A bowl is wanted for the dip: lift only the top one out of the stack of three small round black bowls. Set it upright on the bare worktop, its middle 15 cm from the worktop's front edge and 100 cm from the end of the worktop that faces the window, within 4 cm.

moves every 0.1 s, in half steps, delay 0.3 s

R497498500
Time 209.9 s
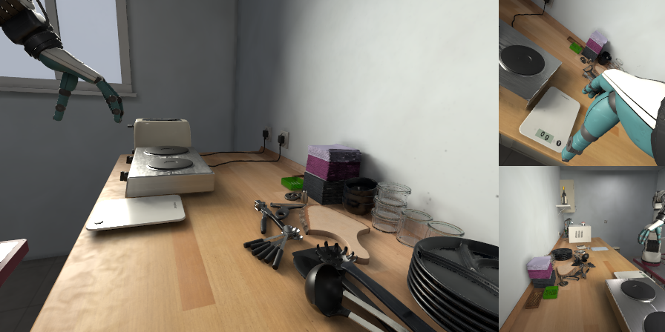C515 R410513394500600500593500536096t515488623i521606624m504606625r487607622e376436289

hold
Ri501500500r500489501
Ri502500500m501500500r500458494
Ri502500500m502500500r502437467
Rm502500500r503450448
Rr502479458
Rr501497480
Rr500499493
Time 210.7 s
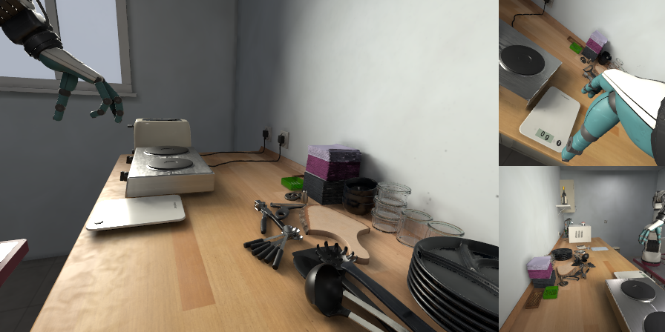C515 R410513394500600500593500536096t515488623i523605624m505606625r488549602e376436289

Rt500501500i500499500m500499500r500500495
R508498501t500512501i500485501m500488500
R523500502500500497500
R546506505502498496500t500514501i501487500m500488500
R570510508503496495500t500512500i501489500m500488500
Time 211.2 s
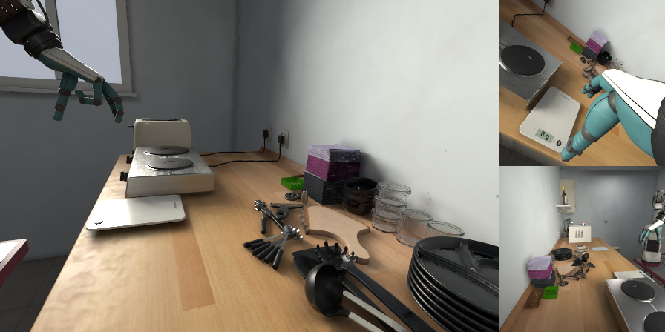C515 R410513394500600500593500536096t515489623i523604625m506605625r490540567e376436289

R587512510503496495500t500513500i500488500m500488500
R597512512503496495500t500513500i500488500m500488500
R600512512503496492500t500512500i500488500m500488500
R601512511503494492500t500510500i500488500m500488500
R601512511503494492500t500509500i500490500m500488500
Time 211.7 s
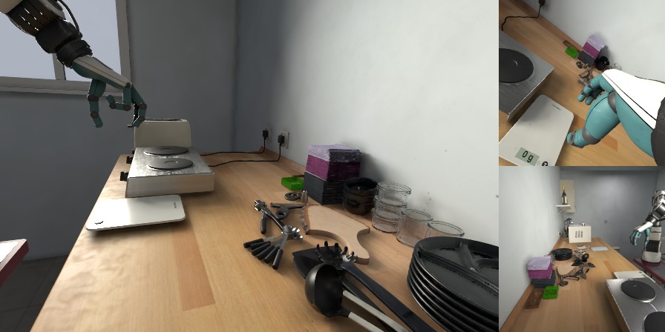C515 R428516396503600502592496539057t515511624i524580625m506584625r490540566e377436293

R604514511505496493500t500509500m500495500
R601514511505496493500t500503500m500495500
R601512511503496492500t500504500m500496500
R601512511503496492500t500503499i500498499m500497499r500500499
R603512512503494492500t501510498i499495499m500495498r500500497
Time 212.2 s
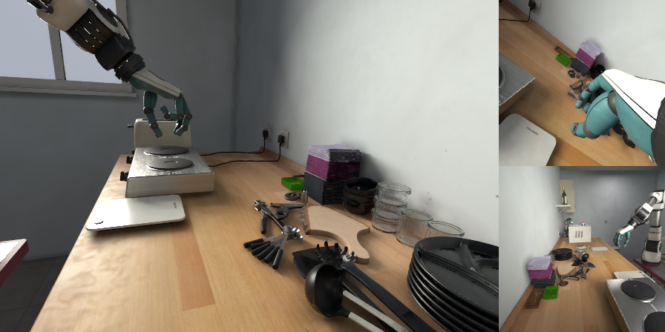C515 R459520399509599505590489543026t515526625i524565625m506568626r490540566e385437305

R600512512503494492500t500503499i500498500m500498499r500500499
R601512511506496492500t500506498i499497499m500497499r500500498
R603512509506496492500t499496501i500503501m500502501r500500502
R601512511503496492500
R600512512503496492500
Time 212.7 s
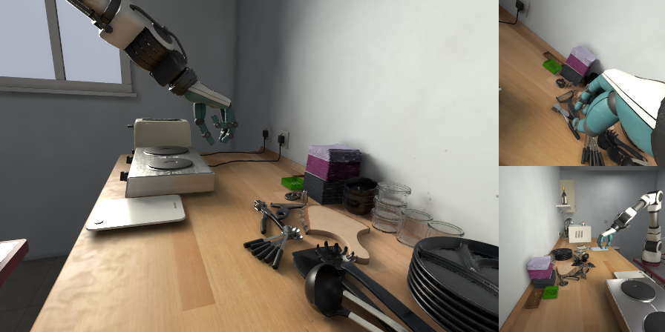C515 R484524402515599508587483546015t516533623i523562625m506563624r490540565e395440315

R603512512505496493500
R601512511505494493500
R604514511503494492500
R598514513503496492500
R599516518503496492500
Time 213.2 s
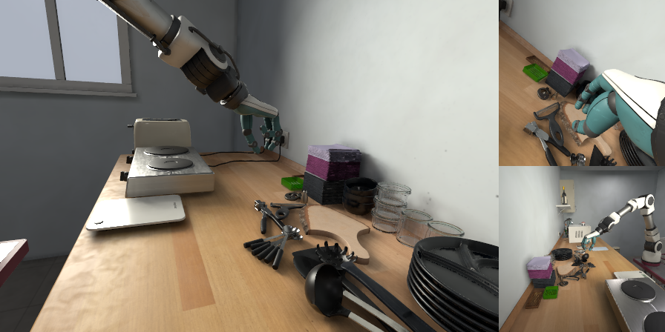C515 R512528405520597512584476549021t515529624i523564626m506565625r490540566e412446324

R601518519505496493500
R598520522503496495500
R597524525
R596526529
R590524531
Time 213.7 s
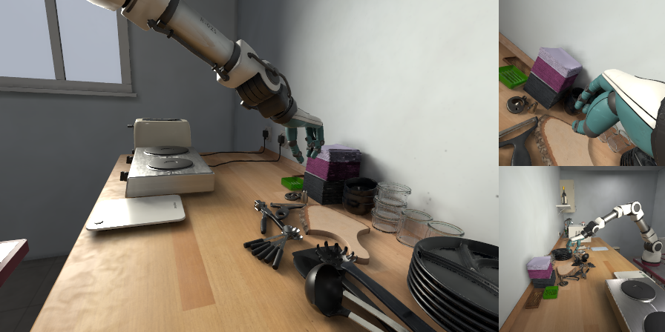C515 R543534410526595515580470552021t515529624i523564626m506565625r490540566e439462328

R585526532
R567522526
R543514519
R523504512
R508500506
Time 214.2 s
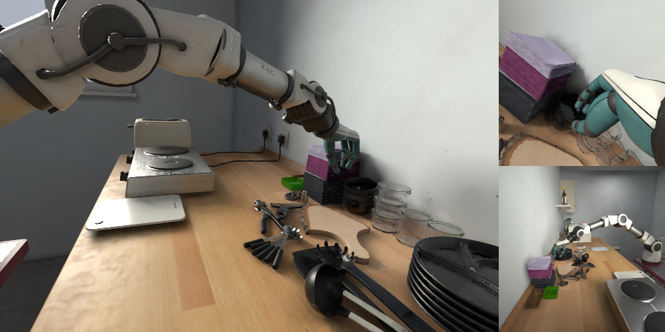C515 R566541417525595515580470553021t515529624i523564626m506565625r490540566e457482332

R500496503502500499500
hold
hold
hold
hold
R494494500
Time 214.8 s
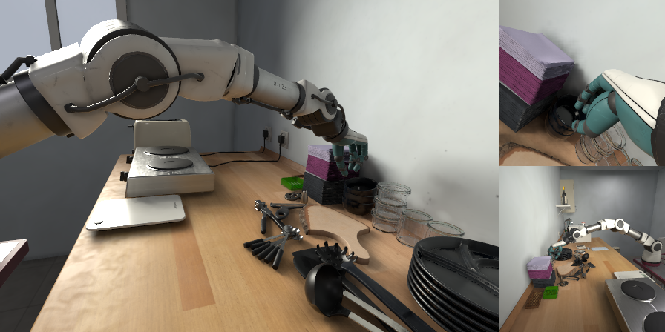C515 R570542419526595516579469552021t515529624i523564626m506565625r490540566e462492335

hold
R496494501
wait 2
R501506502
R504516502
R510532505
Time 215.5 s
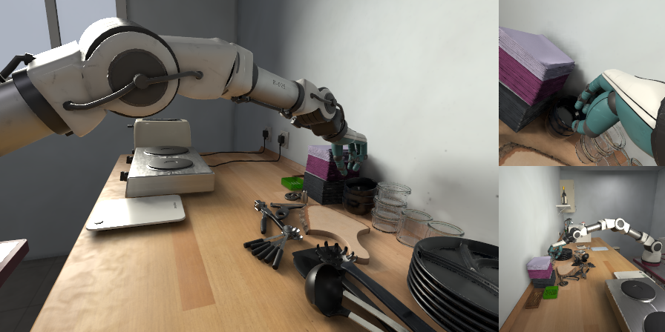C515 R570542419526595516579469552021t515529624i523564626m506565625r490540566e462491335

R512540505502500499500
R511540504
R508530503
R504524505
R501522502501500502500
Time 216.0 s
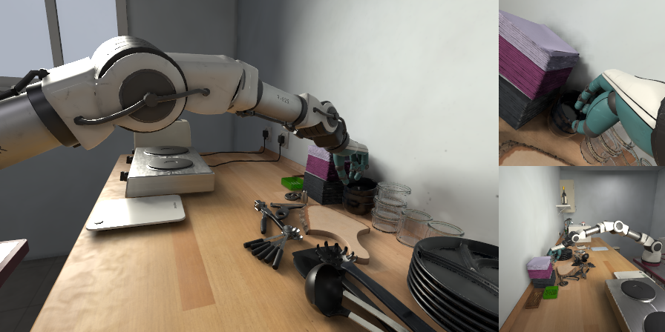C515 R573550420526595517579469552021t515529624i523564626m506565625r490540566e464496336

R500518500
R500514500
R498508501
hold
hold
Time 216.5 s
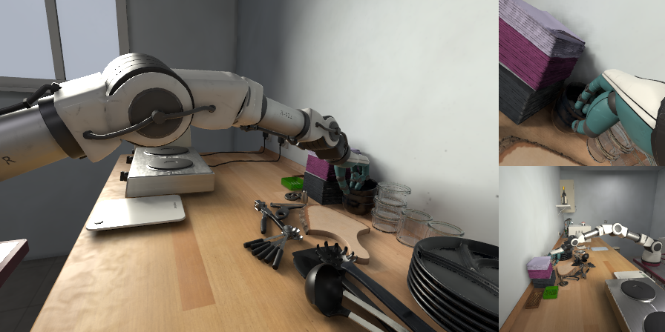C515 R574557421526595517580469552021t515529624i523564626m506565625r490540566e466501337

Rt500505500i500494500m500496500
hold
Ri500494499m500495500
Rt500504500i500494499m500495500
Rt500504500i500495500m500496500
Rt500504500i500501500m500495500
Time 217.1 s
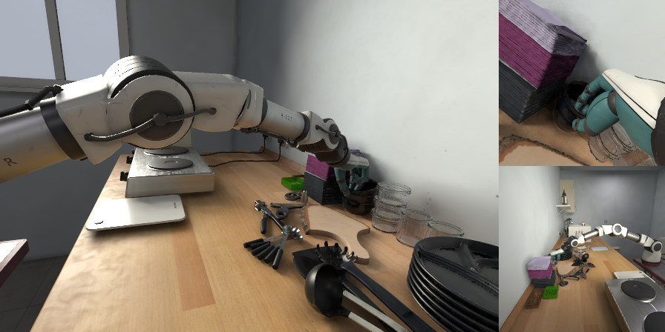C515 R574558421526595517580469552012t515533624i523559626m506561625r490540566e466501337

Rt500504500m500495500
Rt500504500m501500500
Rt500504500m500501499
Rt501506498i500497499m500495498
Rt502519492i498490497m499487495r500500497
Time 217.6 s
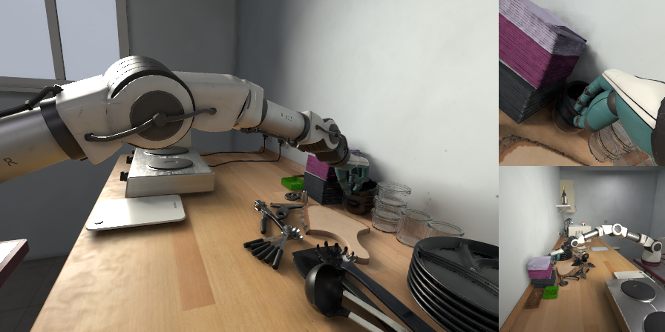C515 R574558421526595517580469552004t515538624i524558625m506556626r490540566e466501337

Rt504530484i497484494m498482491
R498496501t503524488i498489495m498485492r500500497
R497486500t503524488i498489495m497485492r500500497
R497474500i498490496
R496460498t505527487i498489496m502485492r500500497
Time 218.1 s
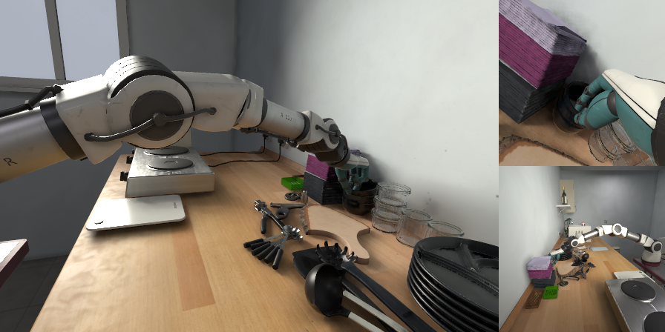C515 R574558421526595517580469552000t515542624i523555625m508554625r490540564e466501337

R490452498t504525489i499489496m503486493r500501497
R483444496
R478444493t503525488i498486494m501485492r500501497
R479456491t502528486i497484493m498482490
R482466494t503531483i497482492m499480488r500501498
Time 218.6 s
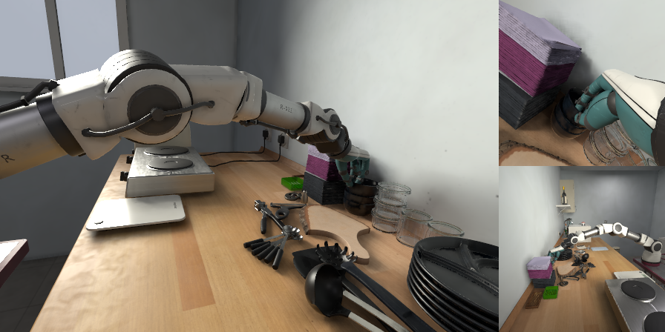C515 R573550421526595517580469552000t516542623i523557625m505554626r490541559e464497336

R489482496t504532482i497481491
Rt503532482r500501499
R497496500i499481491
Ri504479490m500483489
hold
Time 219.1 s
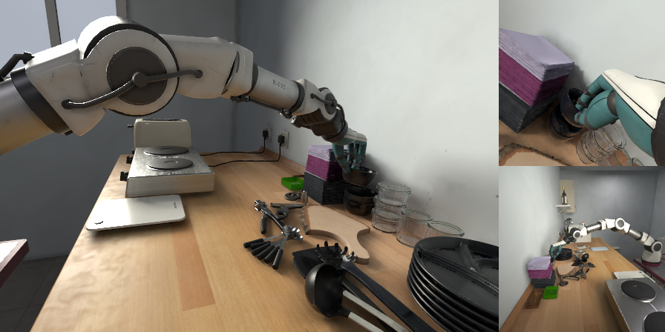C515 R570542419526595517580469552000t515543623i521557625m506554626r490542556e462490334

Re509508492
Rt501531482i502479490e515512484
Re517514483
Rt500531483e514512485
R486496496499504498500
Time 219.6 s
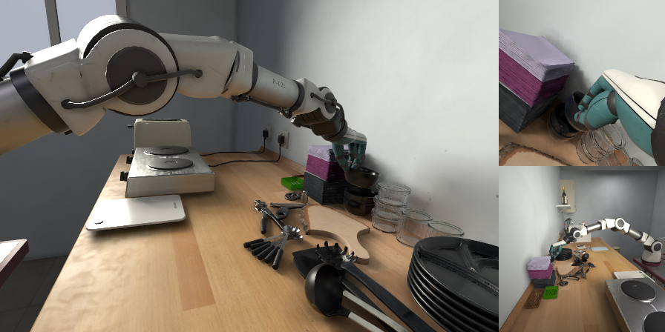C515 R570542420526595517580469552000t516544623i518557625m505552625r490543556e462491334

R468496490499508498500t499531483i499480491e478460495
R442492484499514496500
R420494471497520497500
R402492463497524497500t499530483i501478490
R398494455496528495500
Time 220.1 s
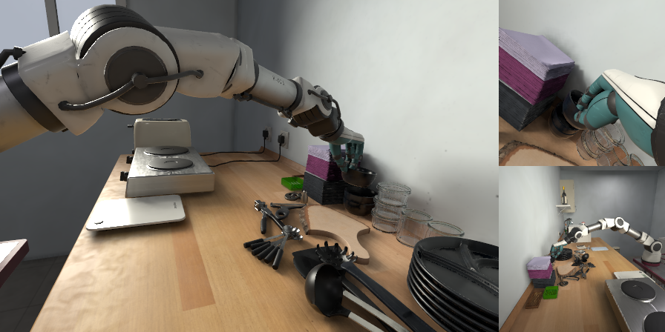C515 R567541419527595516581469550000t516543623i520557625m505553625r490543556e462488330

R393492452496530495500
R393492449496530495500t498530483i499480490e378444539
R399496447496528495500
R395498448496530495500i497483492m499480487
R399498450495530497500t502533482i494493497m499478486
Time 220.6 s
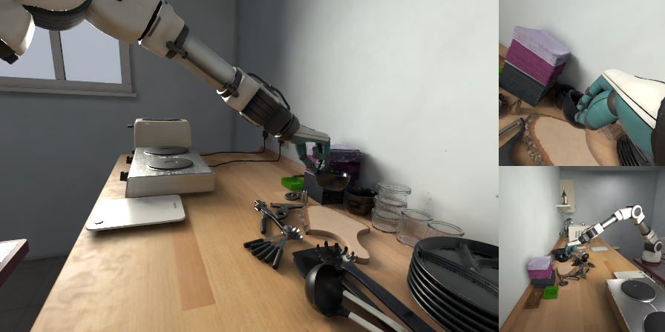C515 R542541408533594508589467531000t516543623i521557625m505553626r490543556e430463342

R399498450495530497500t505534482i495496498m498477485
R399498450495528497500t507532483i497492496
R399498450495528497500i497488495
R399498450495530497500
R397498451495530497500t508530484m497476485
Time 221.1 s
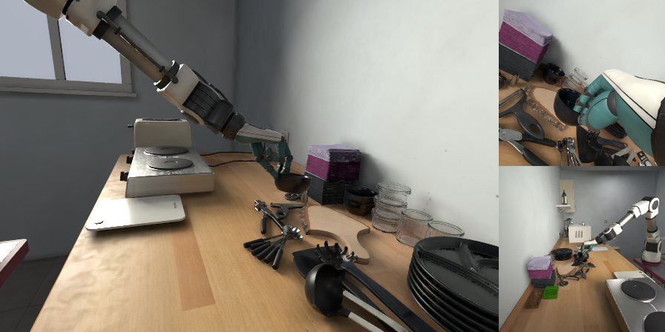C515 R515541394537593497593464507000t509543622i524553624m507556627r490543556e406452342

R396500449495528497500
R395500448495530497500
R396498449495530497500
R399498450495528497500t509531484i498488494m497475484
R400508451495528497500
